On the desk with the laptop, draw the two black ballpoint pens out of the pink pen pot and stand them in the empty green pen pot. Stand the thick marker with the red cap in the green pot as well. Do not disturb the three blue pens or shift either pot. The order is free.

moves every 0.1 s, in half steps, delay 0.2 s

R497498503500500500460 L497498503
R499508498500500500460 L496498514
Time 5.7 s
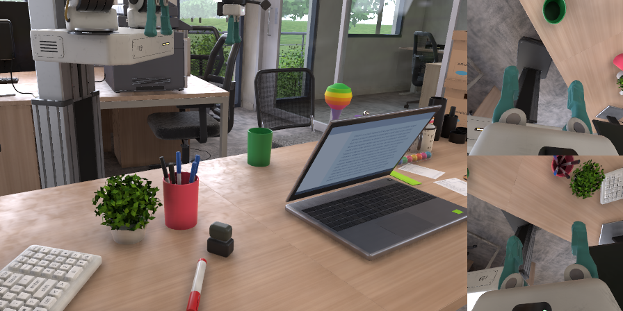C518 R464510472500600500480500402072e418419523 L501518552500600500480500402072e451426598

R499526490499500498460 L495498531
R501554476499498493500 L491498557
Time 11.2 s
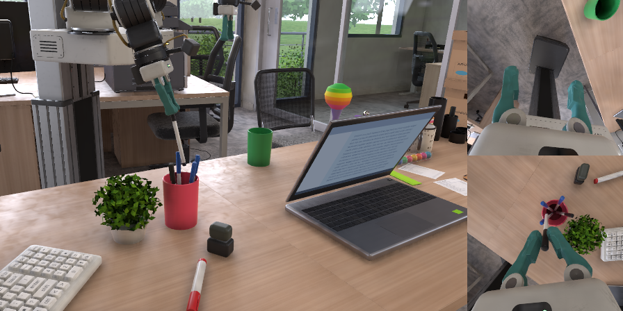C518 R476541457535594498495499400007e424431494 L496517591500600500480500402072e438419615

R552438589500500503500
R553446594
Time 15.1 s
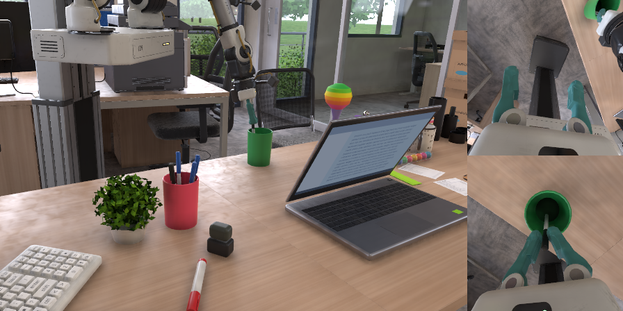C518 R519573549526596493493495400015e468454549 L496517592500600500480500402072e438419615

hold
hold
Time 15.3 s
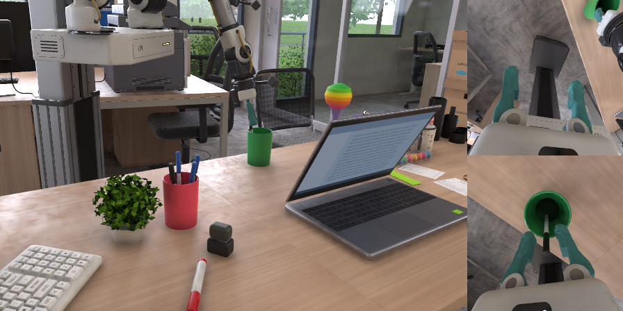C518 R519573548526596493493495400028e468454549 L496517592500600500480500402072e438419615

R497498500
R497496500
R496480501
R490458501
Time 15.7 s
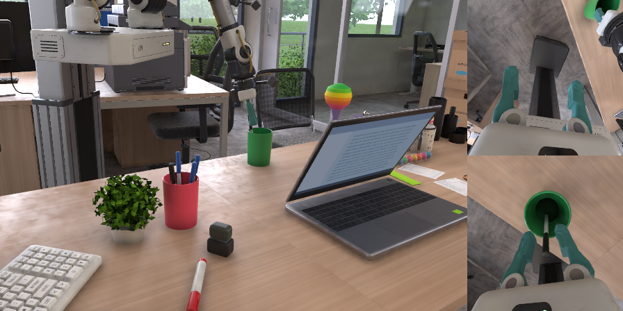C518 R518573548526596493493495400028e468454549 L496517592500600500480500402072e438419615

R482430491
R475414477
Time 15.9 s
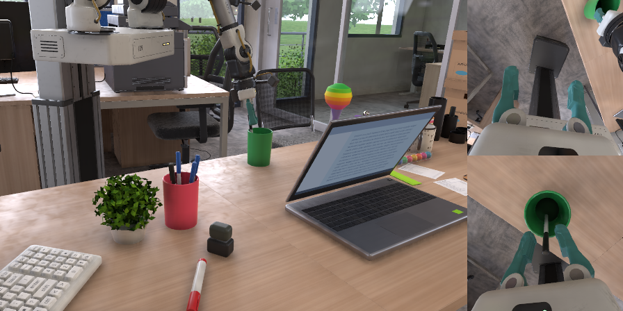C518 R518571549526596493493495400028e467451548 L496517592500600500480500402072e438419615

R468422446502500499500
R463442419504500499500
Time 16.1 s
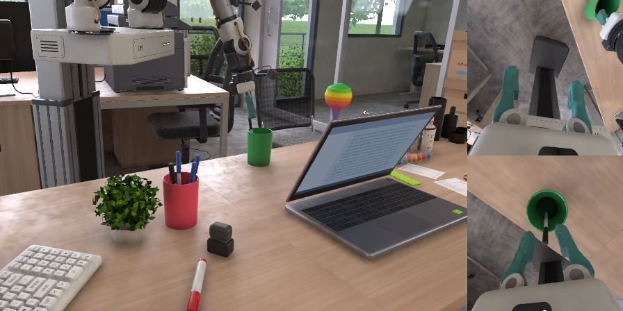C518 R516564548526596493493495400028e462444546 L496518592500600500480500402072e438419615

R461466399506500498500
R462482390507498499500
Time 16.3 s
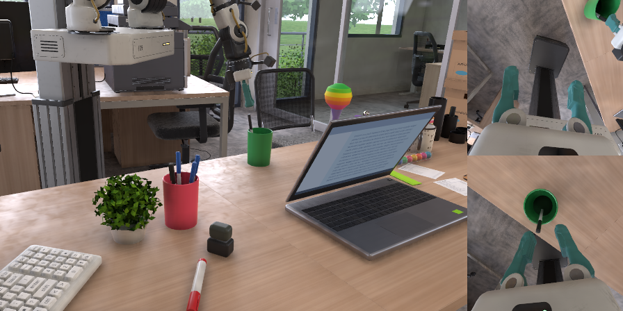C518 R513556542527596494493496400028e458438540 L496517592500600500480500402072e438419615

R462494388507498499500
R464500386509498498500
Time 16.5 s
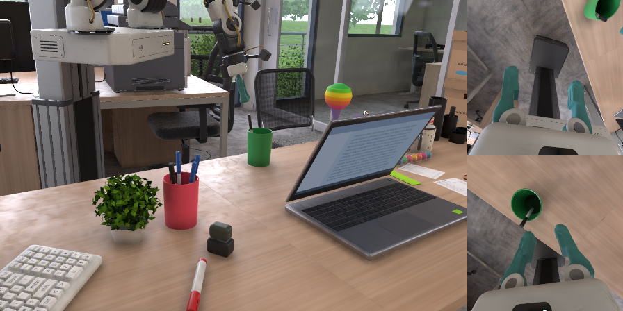C518 R509554532528596496493498400028e456435530 L496517591500600500480500402072e438419615

R464504386509498498500
R464506386509498498500
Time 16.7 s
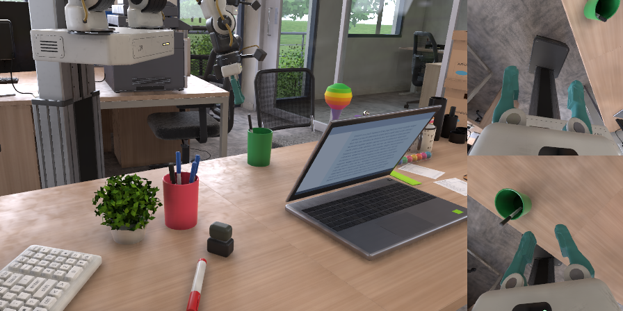C518 R506553521528596499494500400028e453434519 L496517591500600500480500402072e438419615

R462506388509498498500
R464506389507498496500
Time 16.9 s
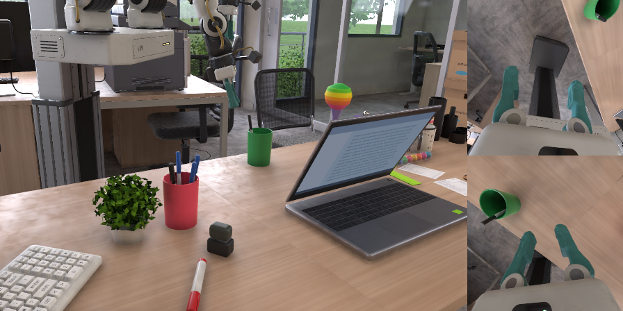C518 R502554510529596502495503400028e449436507 L496517591500600500480500402072e438419615

R464504389507498496500
R462504390510498497500
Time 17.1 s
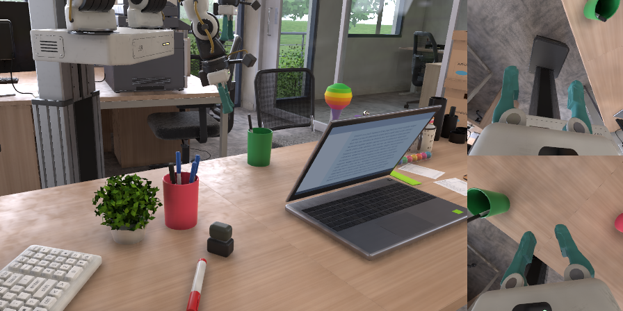C518 R499555499530595505496506400028e442438496 L496517591500600500480500402072e438419615

R459506390510498497500
R458506389507498496500e404556421
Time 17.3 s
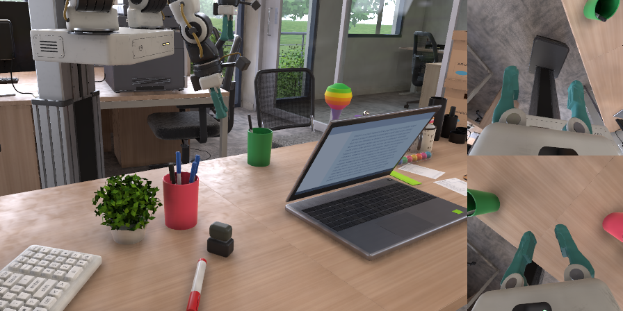C518 R495555488531595507497509400028e434442486 L496517591500600500480500402072e438419615

R455506391507500496500
R453506393507500496500
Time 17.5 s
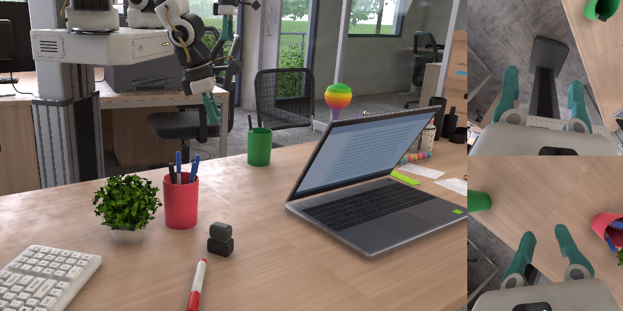C518 R491556478531594511498512401028e424447478 L496517591500600500480500402072e438419615

R452506397507498496500
R449506396506498498500
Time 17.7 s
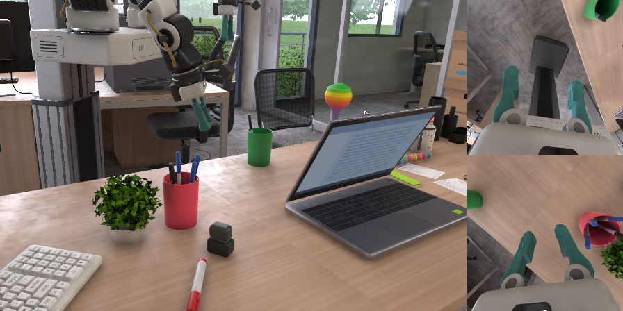C518 R487557467532594514498515401028e415453473 L496517591500600500480500402072e438419615

R450506404504500499500
R452506412503500500500
